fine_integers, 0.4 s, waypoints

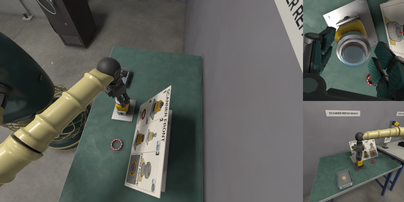R 687 -241 144, 1 0 -100, 59 -80 0, 66. Camera 792 -606 813, 7 44 -89, 99 -12 2
68745,-24118,14364,29820,9815,118,6634

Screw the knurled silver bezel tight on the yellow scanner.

68700,-24179,14351,23221,21153,122,6636
